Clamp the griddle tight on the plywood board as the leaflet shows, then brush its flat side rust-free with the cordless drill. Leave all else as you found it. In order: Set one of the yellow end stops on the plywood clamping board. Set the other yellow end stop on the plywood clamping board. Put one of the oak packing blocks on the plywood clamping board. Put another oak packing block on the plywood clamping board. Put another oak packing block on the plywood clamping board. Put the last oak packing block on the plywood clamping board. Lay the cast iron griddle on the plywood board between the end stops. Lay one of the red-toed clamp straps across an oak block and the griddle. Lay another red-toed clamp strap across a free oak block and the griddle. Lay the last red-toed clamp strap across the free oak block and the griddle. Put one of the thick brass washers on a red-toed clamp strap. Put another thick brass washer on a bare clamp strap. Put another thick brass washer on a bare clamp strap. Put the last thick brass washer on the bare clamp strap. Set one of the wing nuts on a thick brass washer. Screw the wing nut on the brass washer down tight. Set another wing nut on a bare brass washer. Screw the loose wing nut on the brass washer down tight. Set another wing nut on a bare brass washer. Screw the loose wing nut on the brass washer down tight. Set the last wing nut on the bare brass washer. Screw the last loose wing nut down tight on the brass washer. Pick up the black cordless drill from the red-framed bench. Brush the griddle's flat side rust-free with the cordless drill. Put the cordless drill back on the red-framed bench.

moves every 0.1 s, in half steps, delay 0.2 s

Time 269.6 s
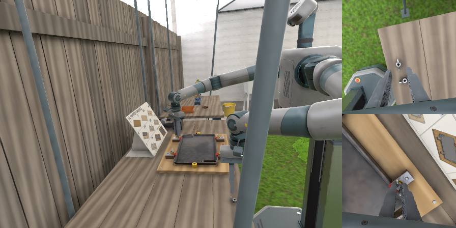C516 R503635583501600501455500589013e578553619 L553627410500600501403500524035e602536344

R502498502500652502500
R502498502500652502500
R502498502500652500500
R502498502500650500505
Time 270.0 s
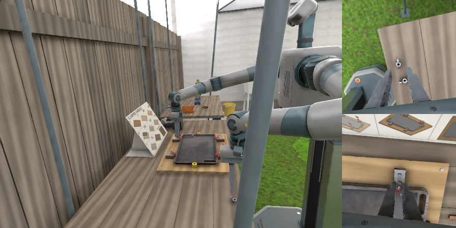C516 R503635583500600500534499594016e579555619 L553627410500600501403500524035e602536344

R502498502500626500500e499506494
R502498502500598500500
R502498502500494500500
hold
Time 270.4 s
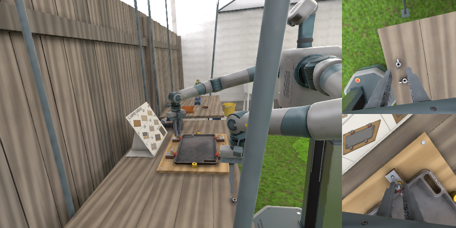C516 R503635582500600500588500548019e579557619 L553627410500600501403500524035e602536344

hold
hold
hold
R502498502500500500521 L504522501500502500500
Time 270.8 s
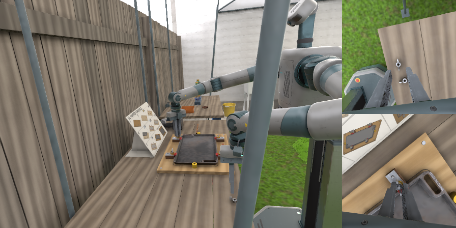C516 R502635583500600500583500555015e579556619 L553627410500600501403500524035e602536344

L505550503
L505576503500504500500
R502496500 L505588505500504500500
R502480500 L507584503498504500500
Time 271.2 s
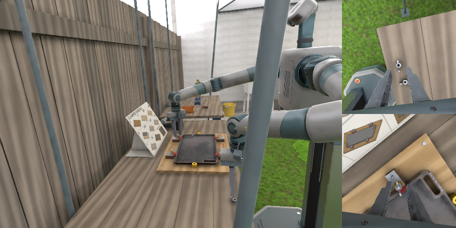C516 R503635583500600500583500556035e579556619 L553631410500600501403500525035e602537344

R504462501 L505574503
R502448502 L505562503
R504448501 L502552502500502502500
R502460502 L502534502
